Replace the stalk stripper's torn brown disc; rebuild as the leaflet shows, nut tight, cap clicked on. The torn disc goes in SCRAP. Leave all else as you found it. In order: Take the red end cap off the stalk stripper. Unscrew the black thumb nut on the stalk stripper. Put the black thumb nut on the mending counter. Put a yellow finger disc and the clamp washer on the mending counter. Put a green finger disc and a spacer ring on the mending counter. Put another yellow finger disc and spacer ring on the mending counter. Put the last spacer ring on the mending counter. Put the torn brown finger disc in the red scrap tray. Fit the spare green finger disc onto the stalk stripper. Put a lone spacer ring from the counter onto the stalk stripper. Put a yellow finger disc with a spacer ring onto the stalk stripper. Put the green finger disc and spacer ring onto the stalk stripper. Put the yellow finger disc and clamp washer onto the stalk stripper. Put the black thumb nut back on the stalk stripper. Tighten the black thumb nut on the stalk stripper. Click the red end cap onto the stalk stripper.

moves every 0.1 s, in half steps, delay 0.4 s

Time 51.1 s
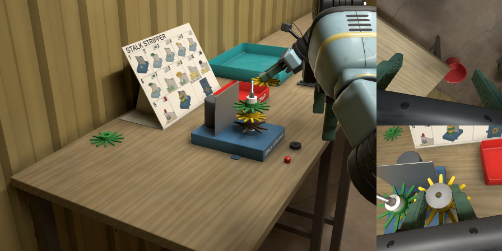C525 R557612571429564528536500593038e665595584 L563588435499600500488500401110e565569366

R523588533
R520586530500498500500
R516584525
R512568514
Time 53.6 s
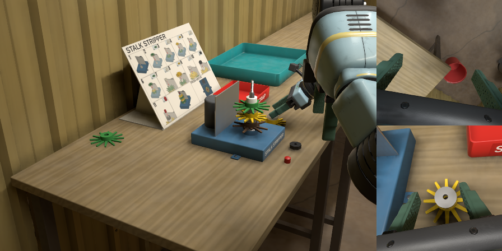C525 R568644584428564525533500594062e684610579 L563588435499600500488500401110e565569366

R456434431
R441440436500502500500
R430450443500502500500
R424474453500502500500e398428488
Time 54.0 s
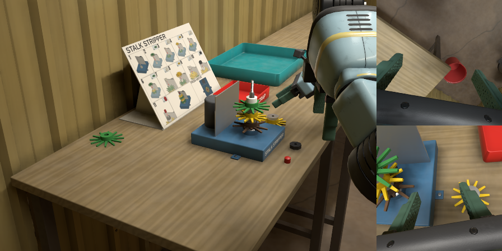C525 R566629568428564527535500594062e677605582 L563588435499600500488500401110e565569366

R427498465500502500500
R450526480
R474538494
R492536500
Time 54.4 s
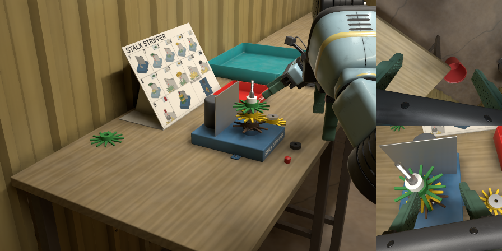C525 R555616554429564528537500593062e656587584 L563588435499600500488500401110e565569366

R498526500
R500514500
hold
hold
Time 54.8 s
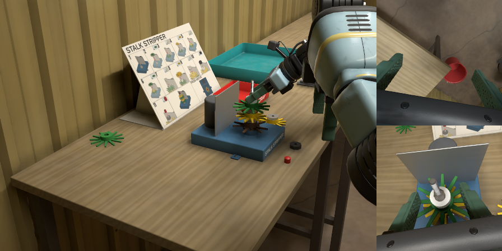C525 R543619549429565529538500593062e642581581 L563588435499600500488500401110e565569366

R502500500500502500460
R500500500500502500460
R500500500500500500460
R500500500500500500460
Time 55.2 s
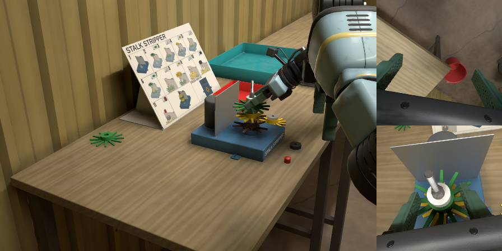C525 R543623549429564529538500593062e642581581 L563588435499600500488500401110e565569366

R500500500500500500490
R500500500500500500490
R500500500500500500490
hold
